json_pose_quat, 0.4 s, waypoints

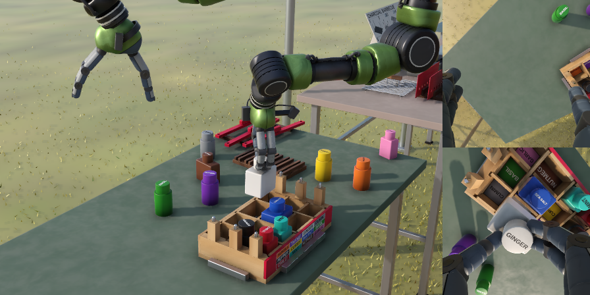R 451 -75 960, -1 2 -100, -36 93 3, 26, tips 0 -22 144, 12 21 147, -12 21 146. L 737 89 1163, 17 -2 -99, -92 -36 -15, 126, tips 0 75 145, 12 -74 147, -12 -74 147. Base. Camera 310 1200 1529, 17 -91 -39, -98 -18 -1
{"right": {"position": [0.451, -0.075, 0.960], "rotation": [0.005, 0.182, -0.983, -0.012], "gripper": 0.026, "thumb": [0.000, -0.022, 0.144], "index": [0.012, 0.021, 0.147], "middle": [-0.012, 0.021, 0.146]}, "left": {"position": [0.737, 0.089, 1.163], "rotation": [0.038, -0.820, 0.566, -0.077], "gripper": 0.126, "thumb": [0.000, 0.075, 0.145], "index": [0.012, -0.074, 0.147], "middle": [-0.012, -0.074, 0.147]}, "base": [0.000, 0.000, 0.000]}

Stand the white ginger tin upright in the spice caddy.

{"right": {"position": [0.460, -0.067, 0.929], "rotation": [0.003, 0.163, -0.986, -0.017], "gripper": 0.012, "thumb": [0.000, -0.004, 0.138], "index": [0.012, 0.004, 0.141], "middle": [-0.012, 0.006, 0.140]}, "left": {"position": [0.737, 0.089, 1.164]}}
